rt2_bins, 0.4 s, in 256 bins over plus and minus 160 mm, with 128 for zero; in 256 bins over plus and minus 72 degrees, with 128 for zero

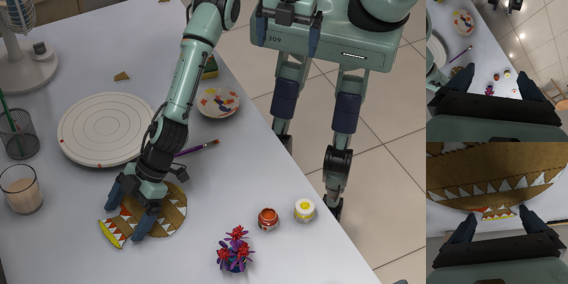R 679 -267 768, 53 -31 -79, 51 86 0, 94. L 363 -12 1076, 0 0 -100, 0 100 0, 94. Camera 1338 224 1910, -61 -26 -75, -35 94 -3

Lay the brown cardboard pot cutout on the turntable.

0 128 128 128 128 128 128 100 128 128 128 128 128 128 0
